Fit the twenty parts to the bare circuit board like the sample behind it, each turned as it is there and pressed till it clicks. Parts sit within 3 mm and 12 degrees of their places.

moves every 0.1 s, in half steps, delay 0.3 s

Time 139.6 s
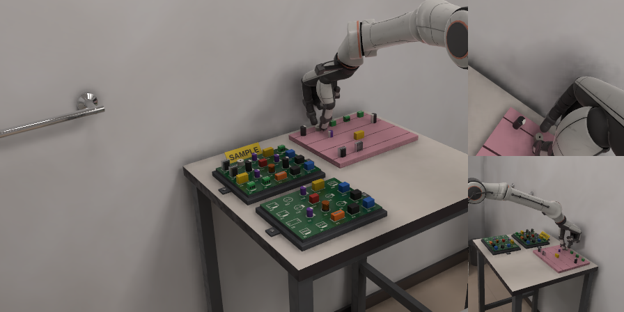C527 R544660604498600504451495587006t521546677i522586678m509562605r486557594l470555584e597573479

hold
Rt500506500i500495500
hold
Rt500507500i500495500
Rt500503499
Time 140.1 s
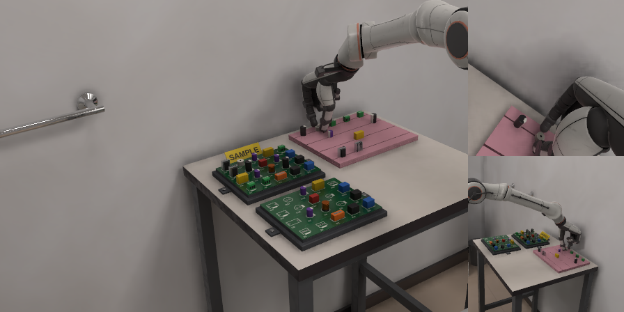C527 R544661604498600504451495587006t521547677i522586678m509562605r486557594l470555584e597573479

Rt501507498i501493498m500500498r500500497l500500498
Rt501509497i502491497m500499495r500500496l501500496
Rr500500496
Ri501492497m500500495r500500496l501501496
Rm500500495r500500496l501501496
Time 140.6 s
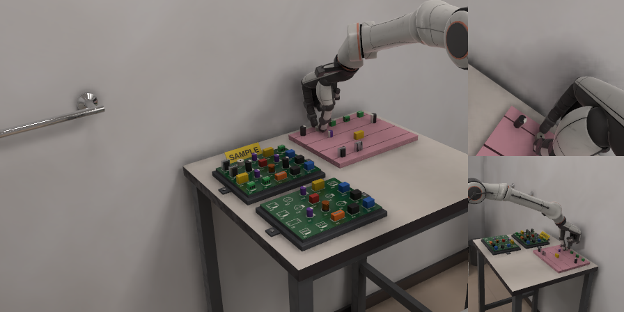C527 R544661604498600504451495587002t521550677i522583679m509562605r486557594l470555584e596573479

hold
Rm500500496r500501496l500501497
R502496498m500500496r500501496l500501497
R502482498
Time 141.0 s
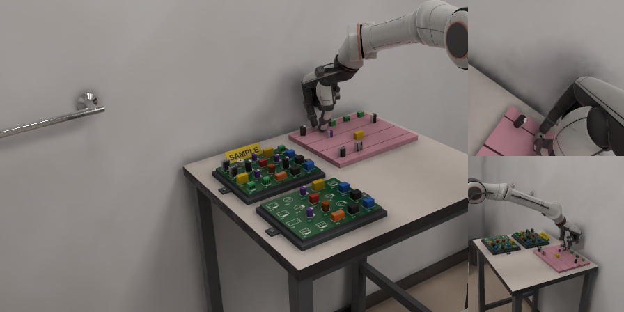C527 R544661604498600504451495587001t521550677i522583678m509562599r486557588l470556579e596573479

R500460492m500500496r499501496l500501497
R495440482
R488442457m500501496r499502498
R478464419r500502499l500501499
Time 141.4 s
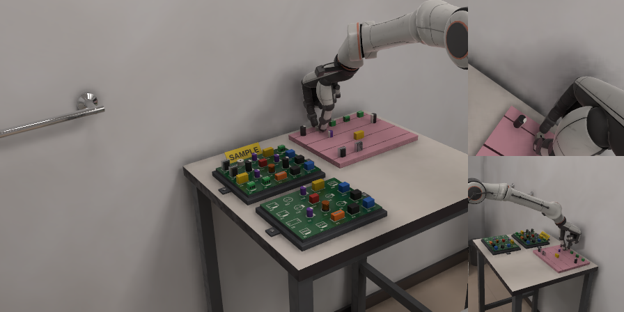C527 R544660604498600504451495587001t521550677i522583678m509562594r487557583l470557575e597573479

R469482389500500500500
R466492377m500501499r500502499
R466498379
R466500381
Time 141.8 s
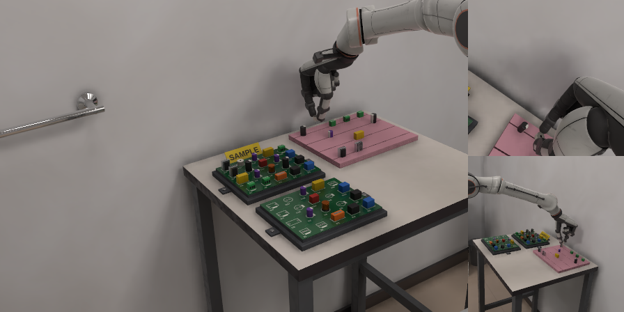C527 R541649595497600505451495587001t521550677i522583678m509563590r486559581l469559573e598565470

R466500379
R466500377
R466500379
R466500379
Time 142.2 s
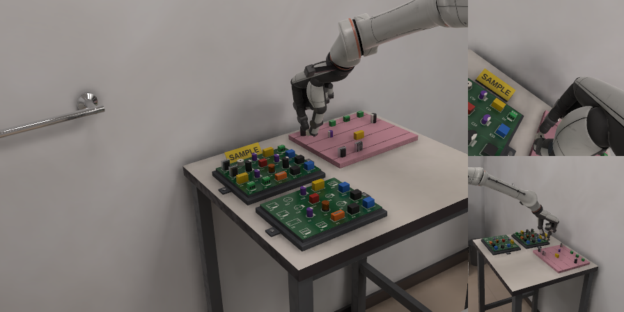C527 R533649569497600506451494587002t521550677i522583678m509564589r486561580l469559572e600554451

R466500379496500500500
R466500381
R468500385
R471500399
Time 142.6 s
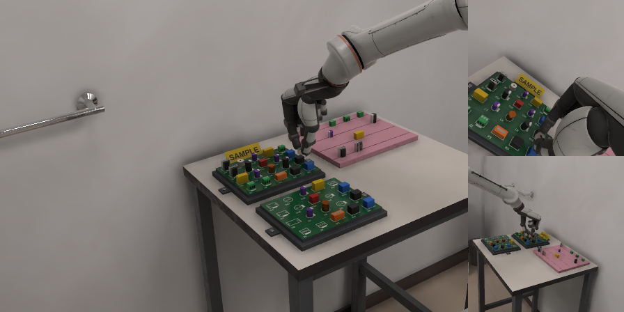C527 R525649543497600506451494587002t521550677i522583678m509564589r486561580l469559572e605549435

R478510419
R485526445
R490534468
R495528486
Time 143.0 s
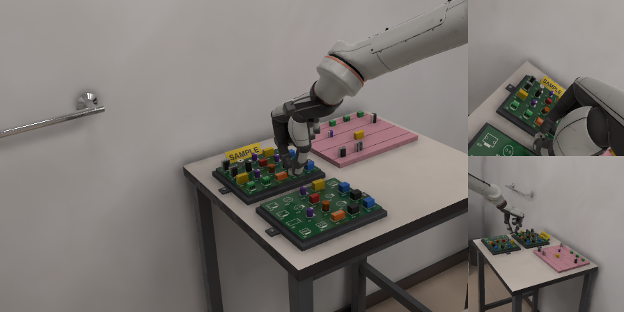C527 R518649520497600506451494587002t521550677i522583678m509564589r486561580l469559572e611548424

R500520496498500500500
R502508500
hold
hold
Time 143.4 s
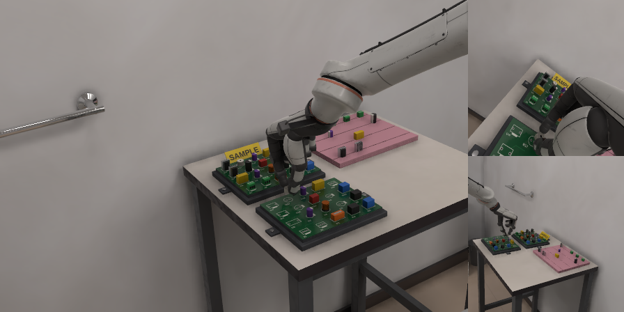C527 R515654511497600505451495587002t521550677i522583678m509564589r486561580l469559572e611547424

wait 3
R500498502
hold
R502498500
hold
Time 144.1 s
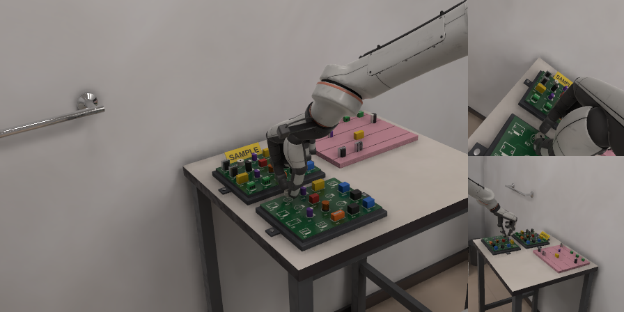C527 R515656511497600504451495587002t521550677i522583678m509564589r486561580l469559572e611548424

hold
R502500498500502500500
R502504498
R502506498
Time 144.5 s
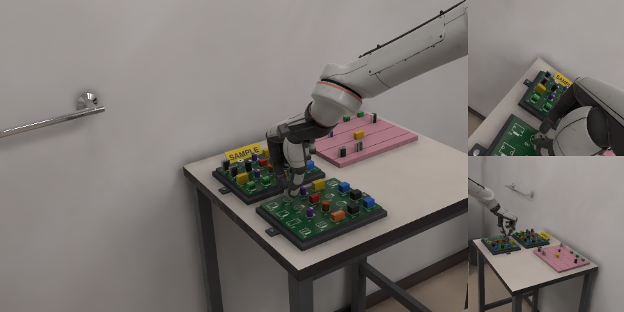C527 R515656511497600504451495587002t521550677i522583678m509564589r486561580l469559572e611548424

R502506500
R502504500
R502504500
R502504500
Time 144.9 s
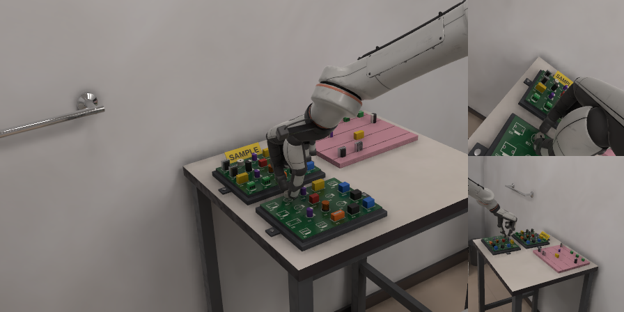C527 R515656511497600504452495588002t521550677i522583678m509564589r486561580l469559572e610548424

R502504500
hold
hold
hold
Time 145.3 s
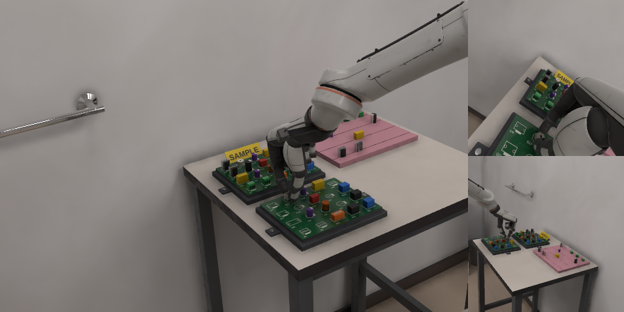C527 R515658511497600504452495588002t521550677i522583678m509564589r486561580l469559572e610548425

Rt501512496i502488496m500499501l501500501
Rt503527490i505474490m500499503r500499502l501499502
R502504498t505542481i508460480
R502508498t506546477i509454475m500500501r499500500l500500501
R504512498t506543479i508456477m500501499l500501499
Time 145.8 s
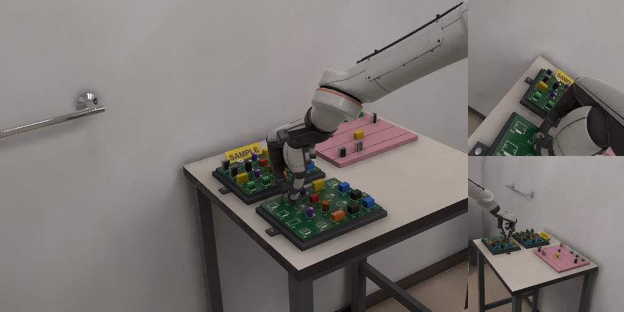C527 R515658511497600504452495588001t521551677i522583678m509564589r486561580l469559573e610548425

R504520496t506534484i506468484
R506526494t506532484i507468483r500501499
R506530494t502497502i500503501m499498515r501497513l501496511
R506532494t504514495i503486494m499498512r500497510l501496509
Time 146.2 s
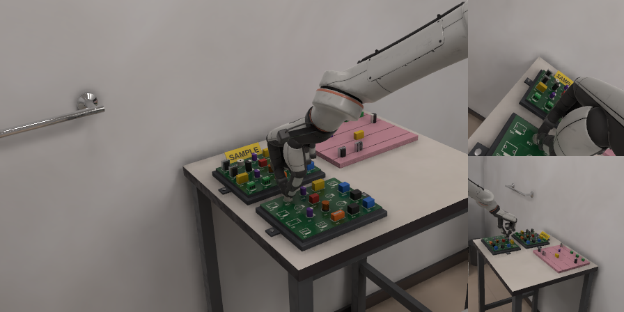C527 R515658511496600505452494587000t520561673i524574676m509564591r485560581l469559573e610548425

R506530496t502494503i499508502m499499512r500498511l501497510
R504526498t501497503i498508502m500500504
R502518498t501496503
R504510500t502497503i499506502
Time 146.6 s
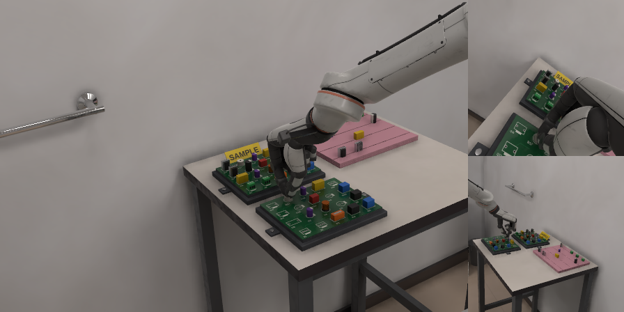C527 R515658511496600506452493587000t520561673i524576676m509562602r486557591l469555582e610547425

R502504502t502498501i500498500
R502502502t502500500i501494499m500500498r500500498l500501498
Rt502502499i501492498m500500496r500500497l500501497
Rm500500496r500500496l501501497
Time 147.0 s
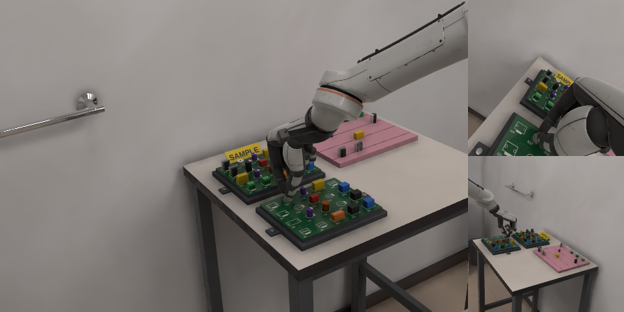C527 R515657511497600504452495587000t520563675i522584678m509562606r486557594l470555585e610548425

Rm500500497l501500498
R502500500
R502484502t501499500i500498499m500499500
R504466508t501492501i500503500m500500503r500500502l500500502
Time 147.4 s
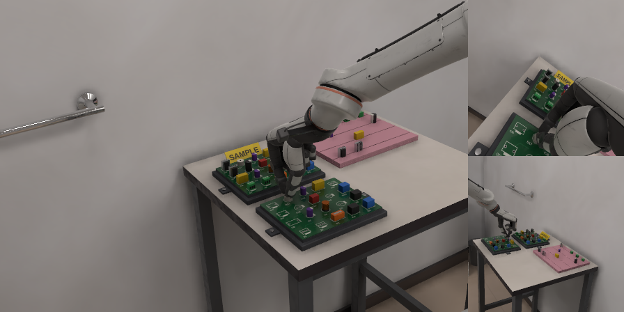C527 R515657511497600504452495588000t520562675i523579677m509562602r486557591l470556582e610548425

R516462535t500487502i499506501r500500503
R527472567m500500503r500500503l500500503
R537488596t500493501r500500502
R543494612
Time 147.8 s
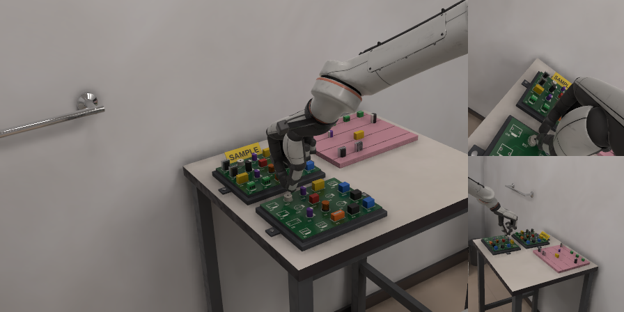C527 R516653513497600504452495588000t521557675i523580677m509562603r486557591l470556582e611548424

R548498620
R548498620
R548498620
R548498618
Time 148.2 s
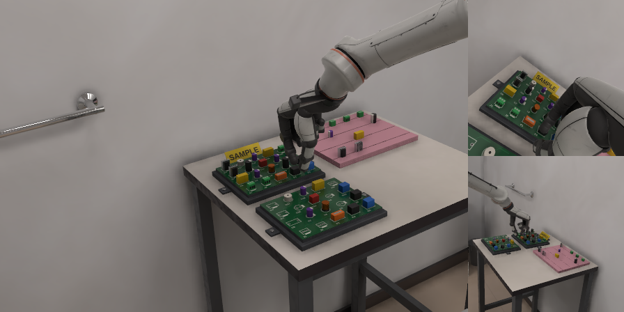C527 R524650534497600503452496587003t521548677i522584678m509562605r486557594l470556584e608548429

R548500620504500500500
R548500618
R548498618
R548498618
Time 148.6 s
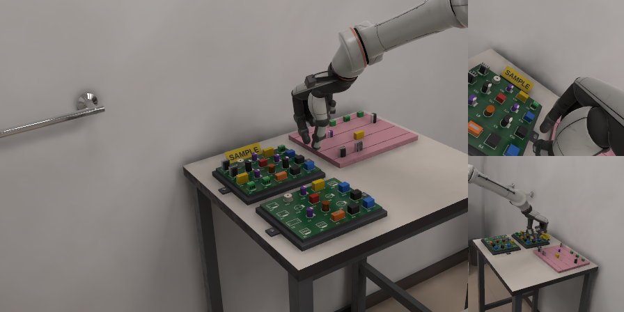C527 R534650560497600503452496587004t521548677i522584678m509562605r486557594l470556585e603551443

R548498620
R546498618
R541498606
R534500584
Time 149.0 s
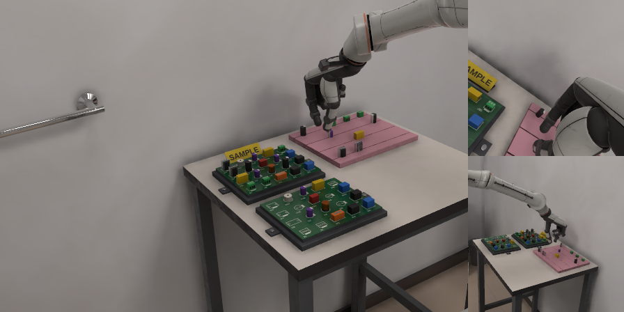C527 R545650585498600503451496587004t521548677i522584678m509562605r486557594l470556585e600559460

R525502563504500502500
R514504539
R507504518502500500500
R502500504
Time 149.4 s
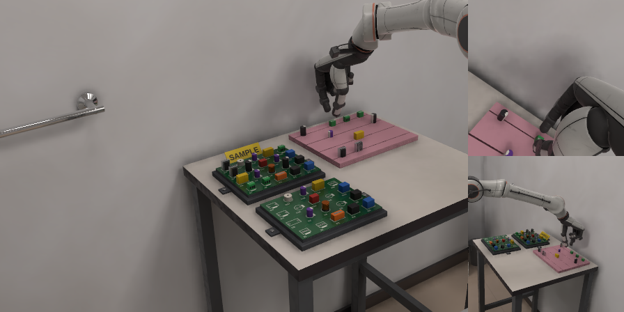C527 R554651607497600503451496587004t521548677i522584678m509562605r486557594l470556585e601570477

hold
hold
hold
hold
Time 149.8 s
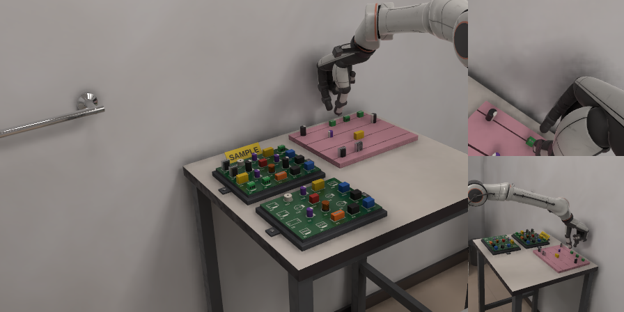C527 R555652611497600504451495587004t521548677i522584678m509562605r486557594l470556585e601574482

R498498496
hold
hold
hold
R500512498
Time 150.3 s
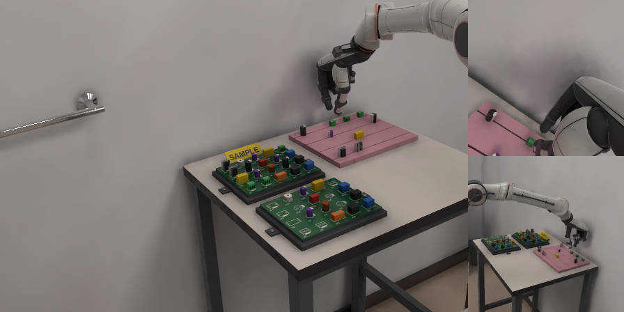C527 R555651610497600504451495587004t521548677i522584678m509562605r486557594l470556585e601574481

R500526498
R500534496500498500500
R500530498
R500524498
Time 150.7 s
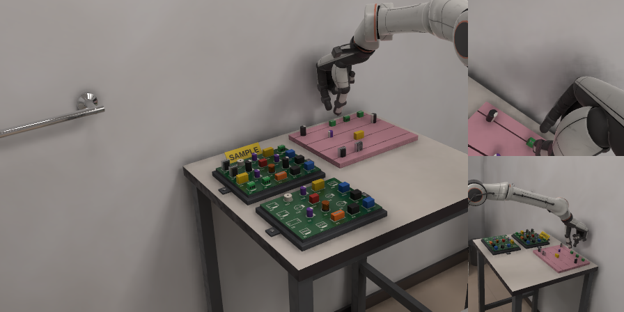C527 R555652610497600504451495587004t521548677i522584678m509562605r486557594l470556585e601574481

R502516498
R502508498
hold
hold
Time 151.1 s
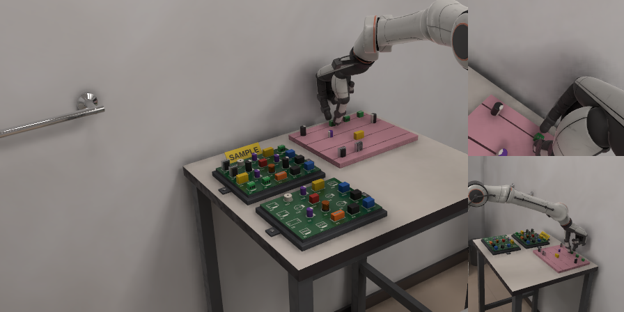C527 R554659610497600504450495587004t521548677i522584678m509562605r486557594l470556585e600575483

Rt500504500i500498500
Rt500506500i500496500
Rt500506500i500496500
Rt500503500
